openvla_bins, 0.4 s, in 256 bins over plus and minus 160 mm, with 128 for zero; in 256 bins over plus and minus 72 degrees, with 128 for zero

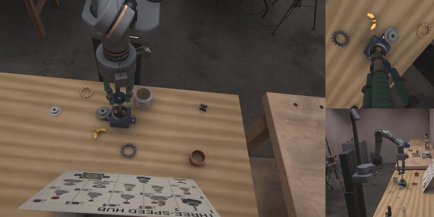R -140 -40 749, -12 51 85, -96 -28 3, 44. Base. Camera 795, 12 -51 -85

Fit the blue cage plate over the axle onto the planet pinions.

125 141 151 128 129 128 84 128 128 128
